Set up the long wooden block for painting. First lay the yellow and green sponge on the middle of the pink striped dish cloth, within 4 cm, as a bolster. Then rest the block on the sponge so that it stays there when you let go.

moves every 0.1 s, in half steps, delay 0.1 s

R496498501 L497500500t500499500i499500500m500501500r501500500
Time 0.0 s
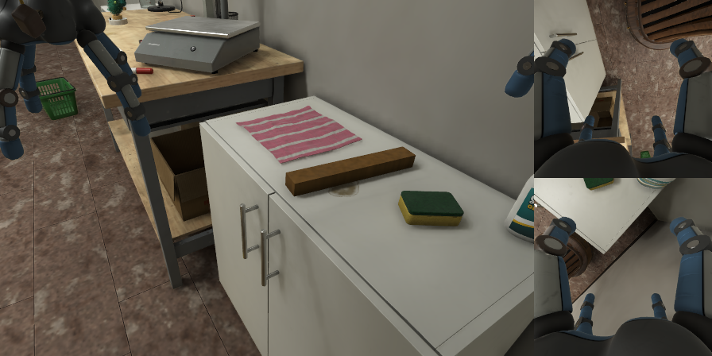C534 R581528315501600502548502412195t500390679i609500679m500609679r391500679e524489231 L430549367502600500461501408195t500610679i610500679m500390679r390500679e412503267

L502502506500498497500t500494500i494500500m500506500r506500500
L510504515498496494500t500488500i488500500m500512500r512500500
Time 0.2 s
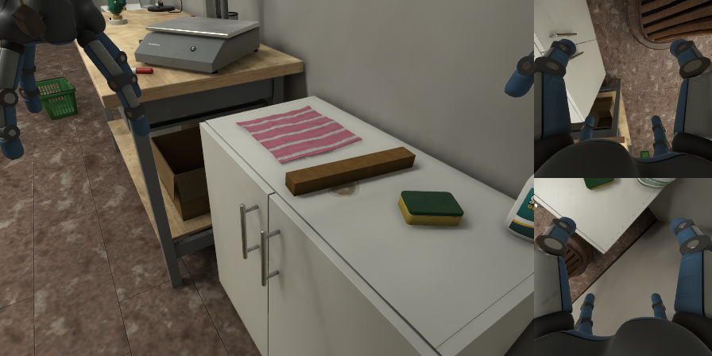C534 R581528315500600502548502412195t500390679i609500679m500609679r391500679e524489231 L430549367502600500461501408195t500609679i609500679m500391679r391500679e412503267

L522510528496494488500t500489500i488500500m500512500r512500500
R498498501 L537518545496490481500t500492500i489500500m500511500r511500500
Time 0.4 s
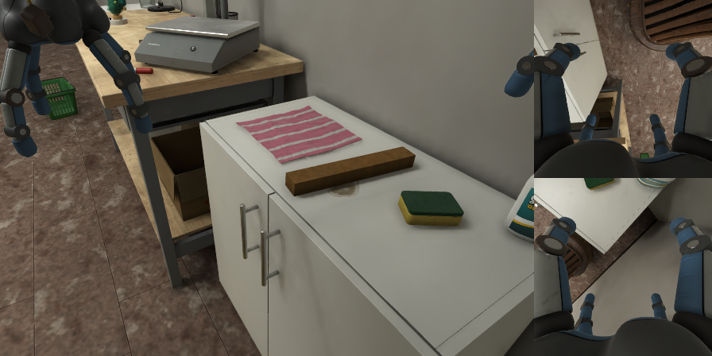C534 R581528314500600502548502412195t500390679i609500679m500609679r391500679e524489231 L432550369505600499463501407180t500600679i600500679m500400679r400500679e414503269

L550522560494486475500t500495500i489500500m500511500r511500500e567506561
L559524574492486471500t500495500i489500500m500511500r511500500e576506574
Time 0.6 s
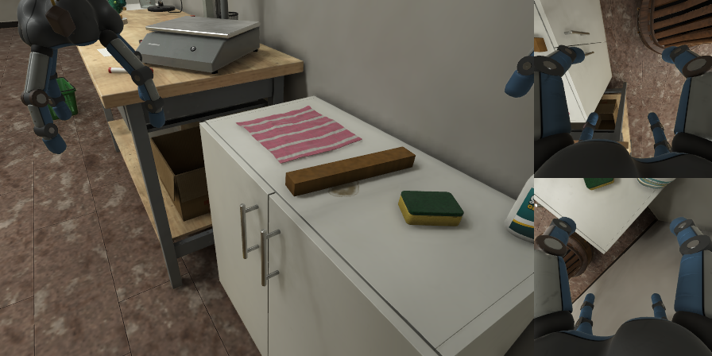C534 R581528315500600502548502412195t500390679i609500679m500609679r391500679e524489231 L439553376515599497468502405166t500594679i592500679m500408679r408500679e423505277

L561524580491484470500t500494500i489500500m500511500r511500500e554524587
L562522581491484470500t500492500i489500500m500511500r511500500e513552591
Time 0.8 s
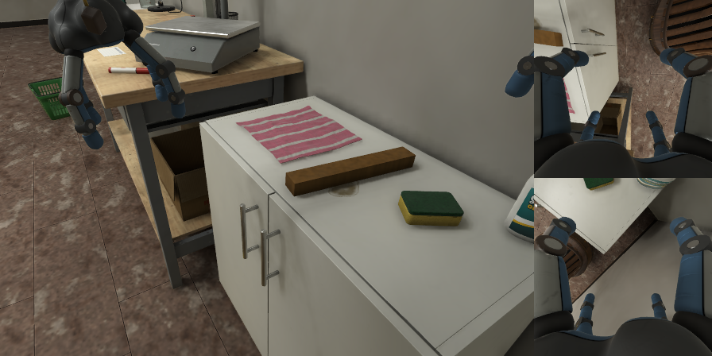C534 R581528315500600502548502412195t500390679i609500679m500609679r391500679e524489231 L445555383523597495473502404158t500592679i586500679m500414679r414500679e427505282

L557518575491484470500t500492500i489500500m500511500r511500500e471574588
L549514563492486474500t500491500i490500500m500510500r510500500e438584582
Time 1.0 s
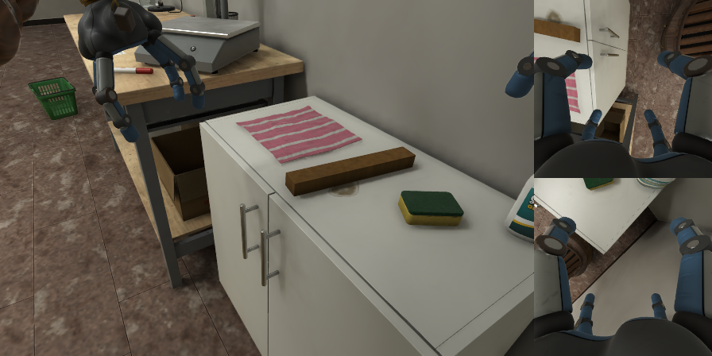C534 R581528315500600502548502412195t500390679i609500679m500609679r391500679e524489231 L454558393536593493480500402143t500585679i578500679m500422679r422500679e427515297

L546514556493488476500t500491500i495500500m500505500r505500500e420584581
L549512553490488475500t500491500i497500500m500503500r503500500e409578583
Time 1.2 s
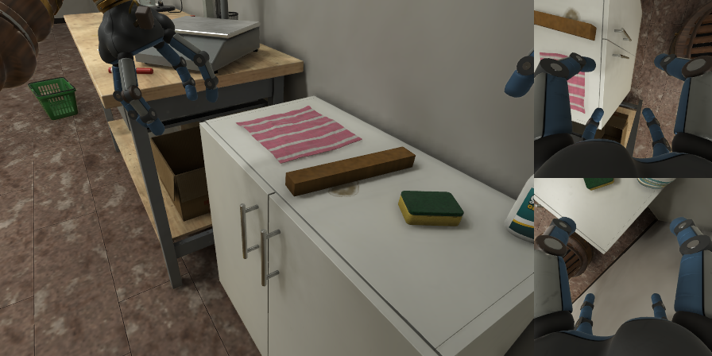C534 R581528315500600502548502412195t500390679i609500679m500609679r391500679e524489231 L458559398541591492484499401135t500581679i573500679m500427679r427500679e423520301

L554510553489488474500t500502500i498500500m500502500r502500500e405568588
L557510550489488474500t500502500i499500500m500501500r501500500e405556588
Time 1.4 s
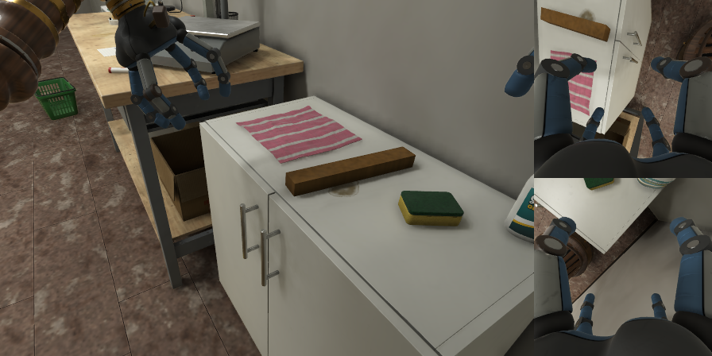C534 R581528315500600502548502412195t500390679i609500679m500609679r391500679e524489231 L464560404549587490488496401128t500576679i572500679m500428679r428500679e414529311

L560508544487486475500t500497500e409546586
L562504537486486476500t500495500e409538586
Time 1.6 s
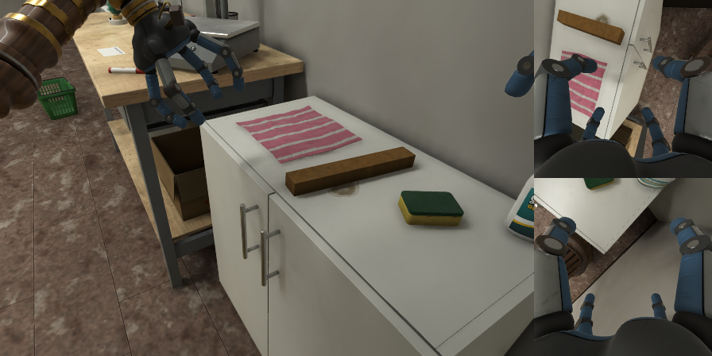C534 R581528315500600502548502412195t500390679i609500679m500609679r391500679e524489231 L471561409556582489493492401131t500579679i572500679m500428679r428500679e403535321

L554502525488488479500t500496500e424526573
L540500511491492484500t500497499i494500499m500506499r506500499e447514547
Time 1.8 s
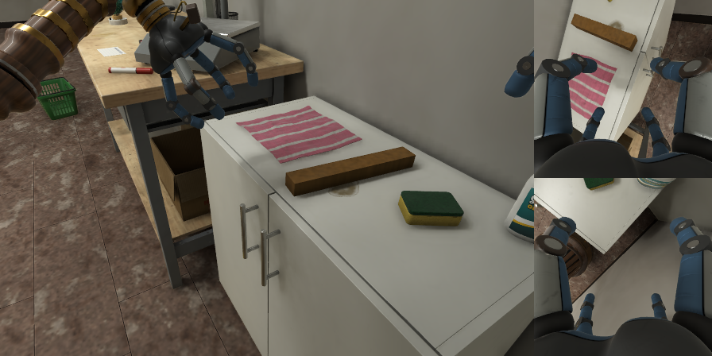C534 R581528315500600502548502412195t500390679i609500679m500609679r391500679e524489231 L478562413562577487497486401126t500574679i572500679m500428679r428500679e393539330

L532498504494494487500t500491499i484500498m500516498r516500498e461508535
L533496502494494487500t500498500i498500500m500502500r502500500e457506540
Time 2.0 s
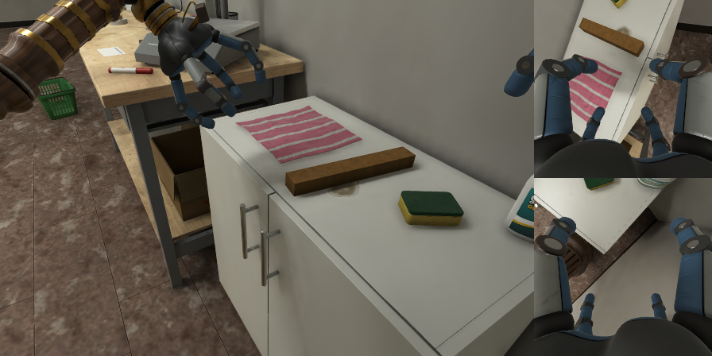C534 R581528315500600502548502412195t500390679i609500679m500609679r391500679e524489231 L482562414566574487499483401121t500572679i568500678m500432678r432500678e387541336

L533498502495494489500i506500501m500494501r494500501e443506552
L532500500493494490500e422504574
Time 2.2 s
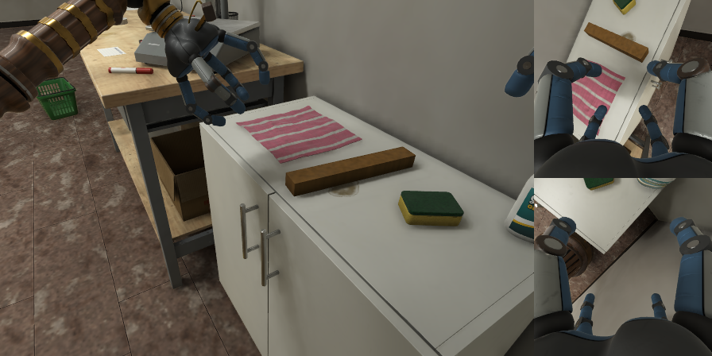C534 R581528315500600502548502412195t500390679i609500679m500609679r391500679e524489231 L486561414569572486501481402114t500569679i564500678m500436678r436500678e382542340

L538498495490492490500i505500500m500495500r495500500
L554496487489490488500t500501500
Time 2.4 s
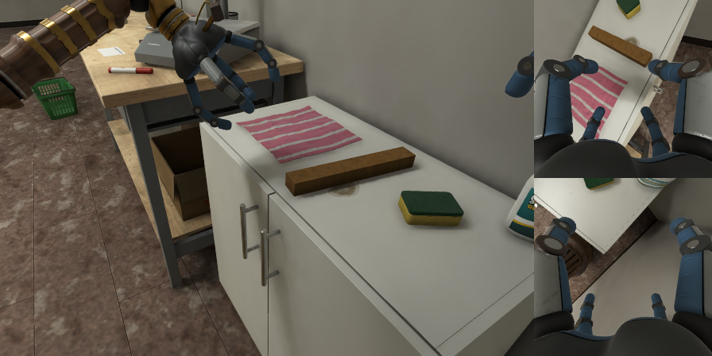C534 R581528315500600502548502412195t500390679i609500679m500609679r391500679e524489231 L490562414571569486503478403121t500571679i570500679m500430679r430500679e374542348

L568494479488488486500
L579494467486488488500
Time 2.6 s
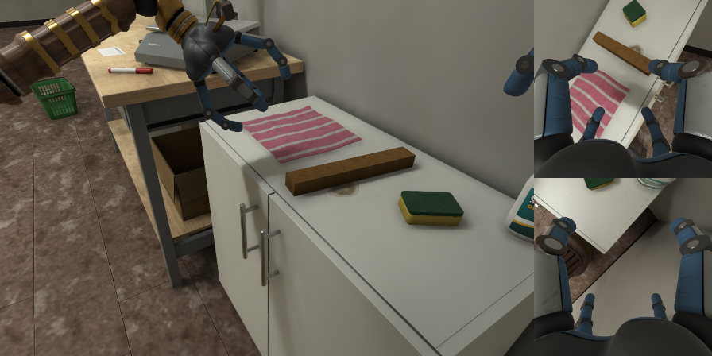C534 R581528315500600502548502412195t500390679i609500679m500609679r391500679e524489231 L499561412575565486507472404123t500571679i571500679m500429679r429500679e368541358

L587492454486486490500
L590494444484486491500e513492540
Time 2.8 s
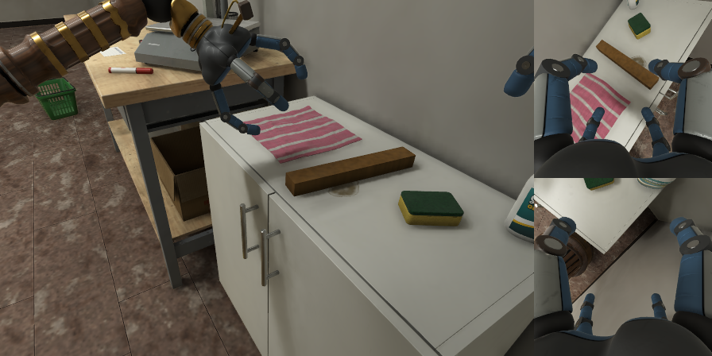C534 R581528315500600502548502412195t500390679i609500679m500609679r391500679e524489231 L506561409576563486509467406123t500571679i571500679m500429679r429500679e368541360

L590496440485486493500e520490540
L586496438487486495500e529490538
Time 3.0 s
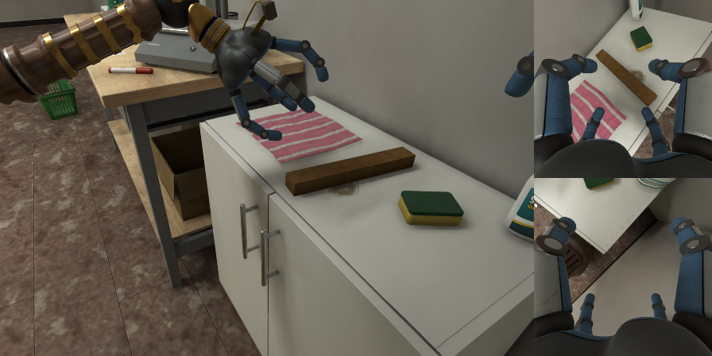C534 R581528315500600502548502412195t500390679i609500679m500609679r391500679e524489231 L516561403578561486514461409123t500571679i571500679m500429679r429500679e370540364

L583500437488486496500e535488536
L581502438490486497500e542486536
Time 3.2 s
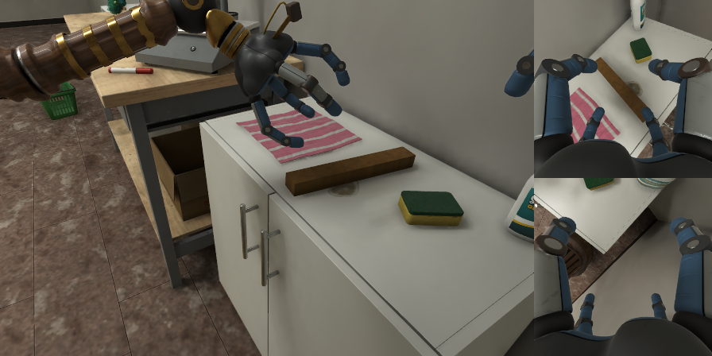C534 R581528315500600502548502412195t500390679i609500679m500609679r391500679e524489231 L526561397579559487518456412123t500571679i571500679m500429679r429500679e372539369

L580504439492486499500e551484535
L578506441490486500500e559484532
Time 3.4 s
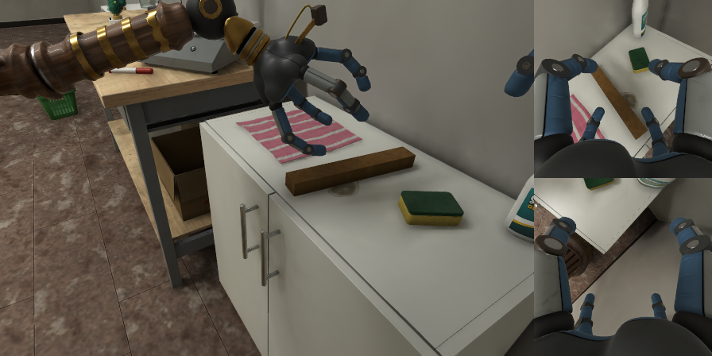C534 R581528315500600502548502412195t500390679i609500679m500609679r391500679e524489231 L535561390580559489523453415123t500571679i571500679m500429679r429500679e377537373

L578508443491488501500e566482527
L577510446493488500500e570478524
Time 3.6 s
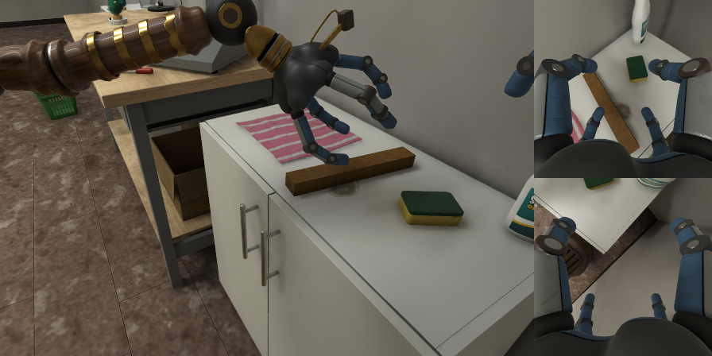C534 R581528315500600502548502412195t500390679i609500679m500609679r391500679e524489231 L544563384580560490528450418123t500571679i571500679m500429679r429500679e383535376

L575512447493486500500e574474519
L575514450492486503500
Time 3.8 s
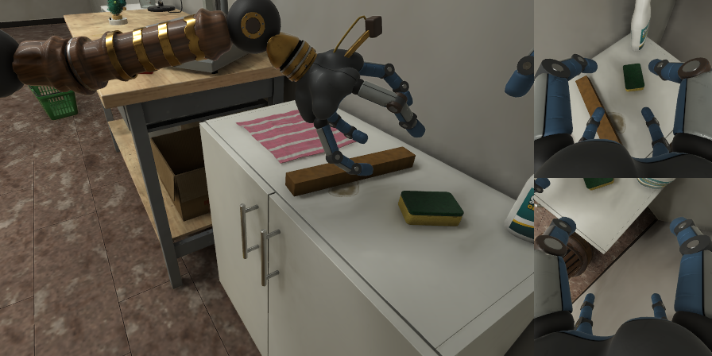C534 R581528315500600502548502412195t500390679i609500679m500609679r391500679e524489231 L552565379579560492532448421123t500571679i571500679m500429679r429500679e390533379

L565514457494490502500
L554512465496492501500
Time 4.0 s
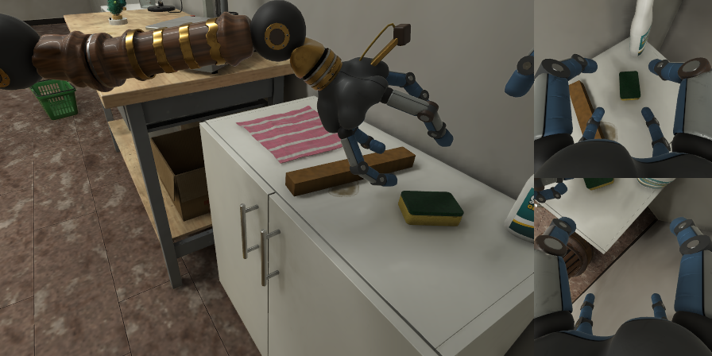C534 R581528315500600502548502412195t500390679i609500679m500609679r391500679e524489231 L562567374579562495538446425123t500571679i571500679m500429679r429500679e402529380

L537508476497492500500
L521502485497496500500
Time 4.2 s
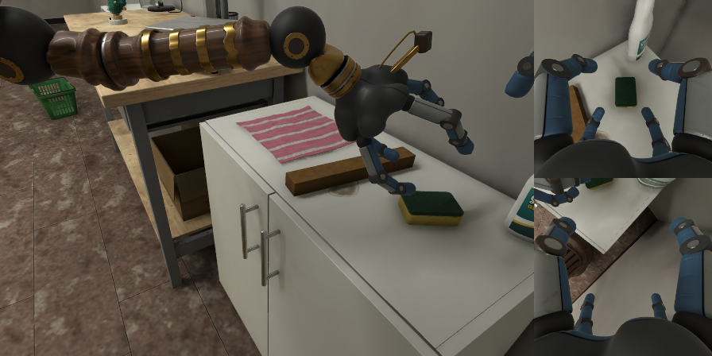C534 R581528315500600502548502412195t500390679i609500679m500609679r391500679e524489231 L566568371578562496540445426123t500571679i571500679m500429679r429500679e405528380

L507500493
L500498497
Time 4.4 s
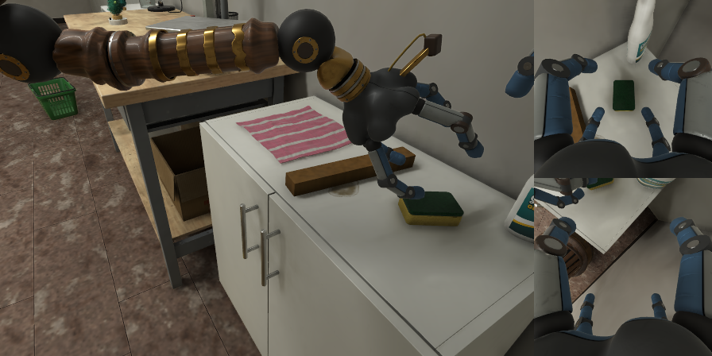C534 R581528315500600502548502412195t500390679i609500679m500609679r391500679e524489231 L568569370578562496540444427123t500571679i571500679m500429679r429500679e408527380

hold
hold
hold
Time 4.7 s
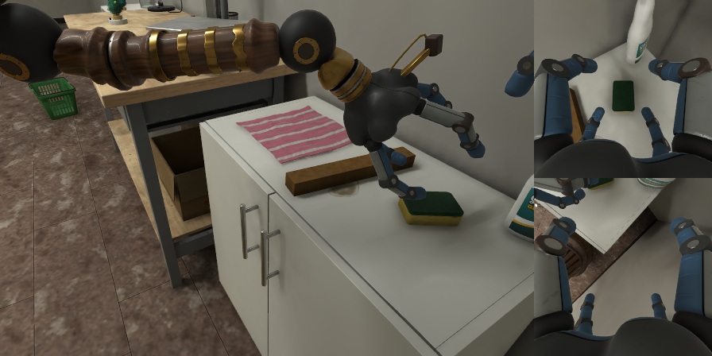C534 R581528315500600502548502412195t500390679i609500679m500609679r391500679e524489231 L568569370579562496540444427123t500571679i571500679m500429679r429500679e408527380

hold
L496498501
L494496502
hold
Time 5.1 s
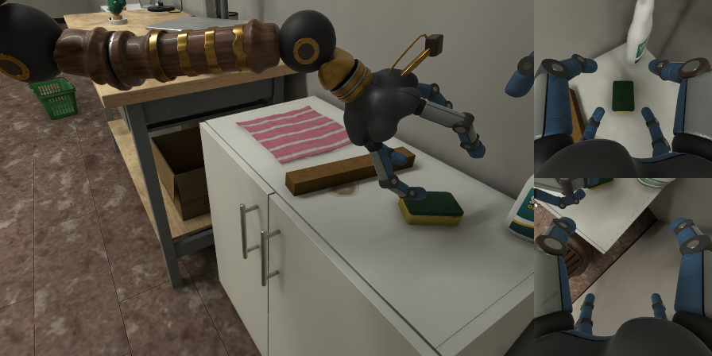C534 R581528315500600502548502412195t500390679i609500679m500609679r391500679e524489231 L568569370579562496540444427123t500571679i571500679m500429679r429500679e408527380

hold
hold
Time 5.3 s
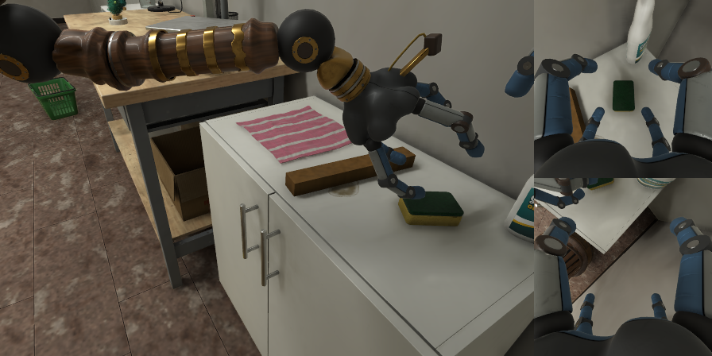C534 R581528315500600502548502412195t500390679i609500679m500609679r391500679e524489231 L568569370579562496540444427123t500571679i571500679m500429679r429500679e408527380

L502506499500498500500
L512516499
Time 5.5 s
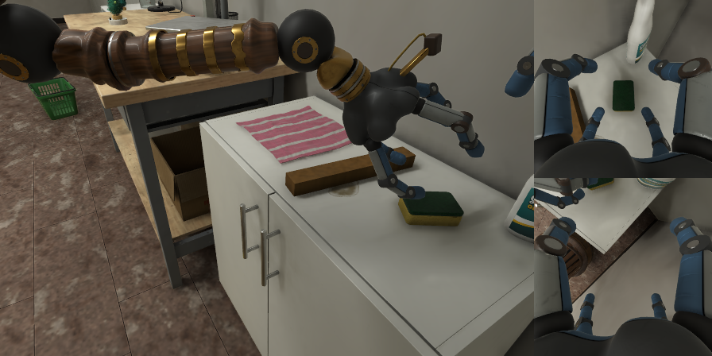C534 R581528315500600502548502412195t500390679i609500679m500609679r391500679e524489231 L568569370579562496540444427123t500571679i571500679m500429679r429500679e408527380

L523530498
L535542498e547474508
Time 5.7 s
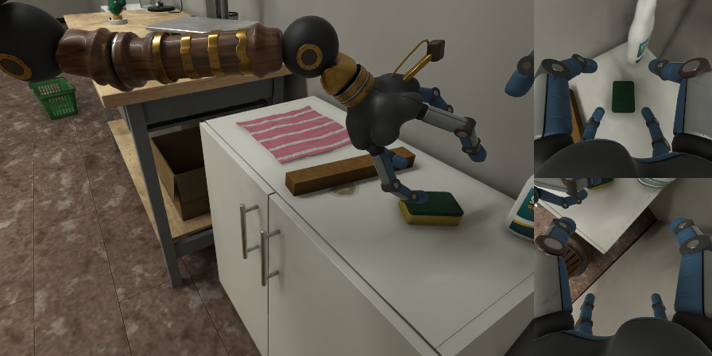C534 R581528315500600502548502412195t500390679i609500679m500609679r391500679e524489231 L570571370578562497541444428123t500571679i571500679m500429679r429500679e409527379

L539548500e553472507
L534548500e552474501
